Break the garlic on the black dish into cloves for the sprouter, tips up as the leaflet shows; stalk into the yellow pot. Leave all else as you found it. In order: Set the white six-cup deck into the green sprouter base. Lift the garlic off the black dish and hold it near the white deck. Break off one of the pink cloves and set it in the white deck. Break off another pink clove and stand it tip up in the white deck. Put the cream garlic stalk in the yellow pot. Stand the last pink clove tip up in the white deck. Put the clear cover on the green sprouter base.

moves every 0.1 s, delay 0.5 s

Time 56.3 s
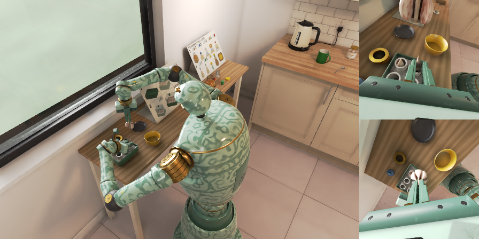C541 R428749528500600500598500520004e494690561 L429781516541557571587500450016e428758409

R500499500500507500500 L501500500500500500510
R500499500500514500500 L500498500
R501500500500521500500 L499490497
R501500500500526501500 L498479495
R500499500499528501500 L496468495502500499500
R500499500499528500500 L495461497504500497500
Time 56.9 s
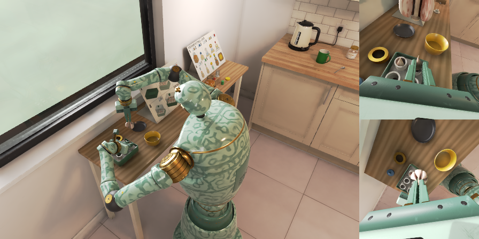C541 R428749528500600500598500520004e494690561 L429781516541557571587500450016e428758409

R500500500499528500500 L494458501508500496500
R501500499500529500500e499506502 L493458505510500495500
R501500499500528500500 L494467506509500495500
R500500500500525500500 L497478504507500496500
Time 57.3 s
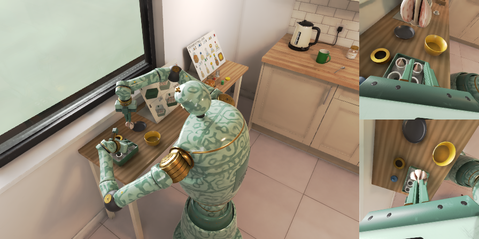C541 R428749528500600501600500491004e494690561 L428777515541557571587500450026e427757408

R500500500500520500500 L499489502
R501499500500514500500
R501499500500507500500
hold
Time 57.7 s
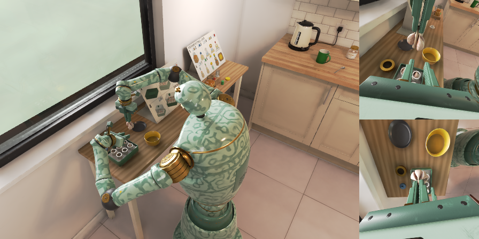C541 R428749528500600500587500451004e494691561 L425760516543548577587501451026e425753408

hold
hold
hold
L504501506500501500500
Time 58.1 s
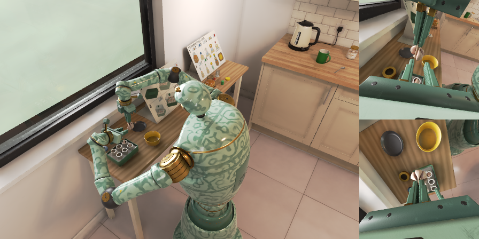C541 R428749528500600500568500427004e493692562 L424754517545541579587500451026e425753409

L508502512500502501500
L508502514
L507502512501501500500
L506501509
L506501507500500500500
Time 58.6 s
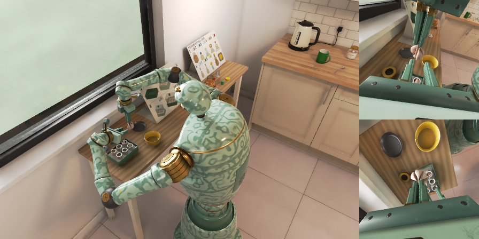C541 R428749528500600500567500426004e493692562 L424754517545541579587500451026e425753409

L505501507
L504501507
L503500504
hold
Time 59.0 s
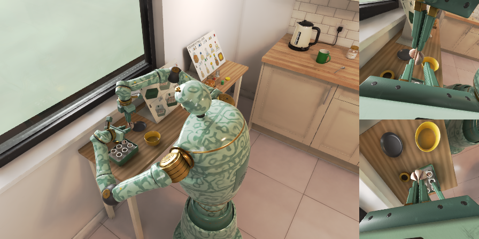C541 R428749528500600500567500426004e493692562 L427755522546541578586501449026e425754414

hold
L500499500500500500484
hold
hold
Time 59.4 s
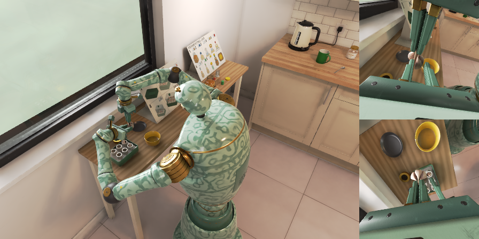C541 R428749528500600500567500426004e493692561 L429756525546541578586501449026e425755417

hold
hold
hold
L501498499
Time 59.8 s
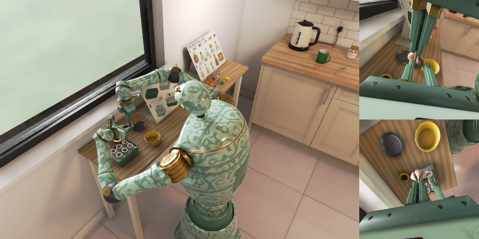C541 R428749528500600500567500426004e493692562 L429756526546541578586501449016e425755417

L501496499
L501495500
L501495500
L501496500
L500498498
L499499491
L496501483
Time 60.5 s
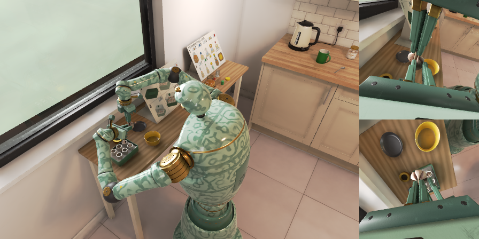C541 R428748528500600500567500426004e493692562 L429755526546542578586501449016e425754417

L489507480498500502500
L482515482494500503500
L474523486491499504500
L470529489490499505500
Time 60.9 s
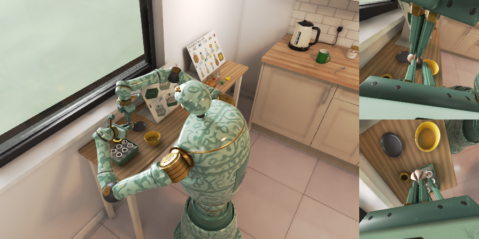C541 R428749528500600500567500426004e493692561 L429754525546541578586501449016e425754417

L474531492492499505500
L482529495494499503500
L491523497
L497516498498500501500
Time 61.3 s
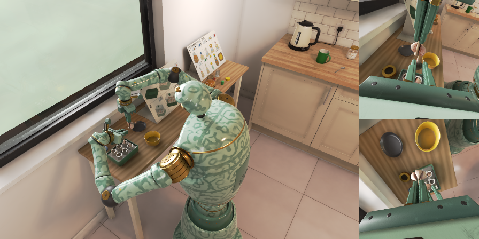C541 R428749528500600500567500426004e493692562 L423759518545547576586501449016e425753411

L500509499
hold
hold
hold
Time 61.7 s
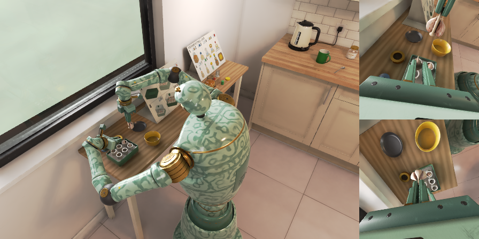C541 R428749528500600500567500426004e493692562 L413771515542556571587500450016e424751412

hold
L501506500
L501514500501499500500
L501516500
L500512500
L501506500
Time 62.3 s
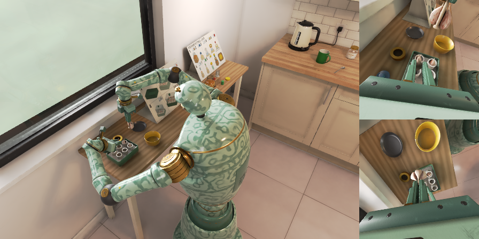C541 R428749528500600500567500426004e493692562 L413775514541558571586500450016e424751412

hold
hold
hold
R501500499499507500500 L500499500500500500510
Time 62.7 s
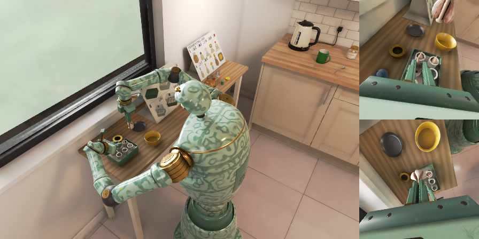C541 R428749528500600500567500426004e493692562 L413779514541557572587500450016e425754412

R501499499499514500500 L500497500
R500499500500521500500 L499488497
R500499500500525500500 L499476495
R501500499500527500500 L504465496503500499500
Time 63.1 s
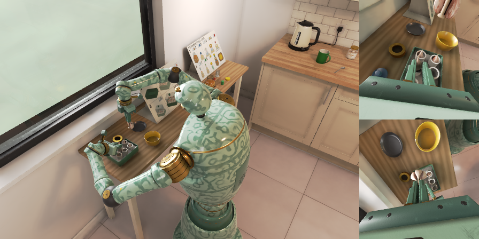C541 R428749528500600500567500426004e493692562 L413781514541557572587500450016e426754412

R501500500500528500500 L512459500506500498500
R501499500499529500500 L521458505508500496500
R501499500499529500500 L526461509510500495500e503508499
R501499500500527500500 L524470509509501495500
